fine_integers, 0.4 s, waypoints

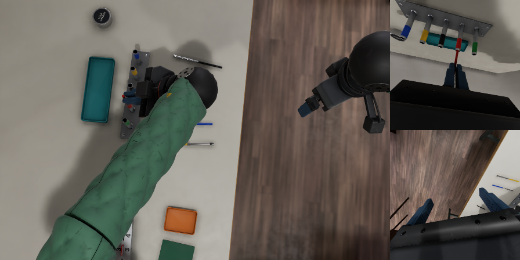R 717 -303 247, 0 0 -100, 0 100 0, 110. L 940 63 139, 42 61 -67, -82 57 0, 5. Camera 675 36 967, 15 -9 -98, -46 -89 1
71691,-30264,24709,4,-31400,-2,11000,93956,6327,13888,-10908,20825,4893,467

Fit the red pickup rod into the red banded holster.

71725,-30239,24685,6,-31405,13,11000,93989,6365,13352,-10908,20829,4895,11
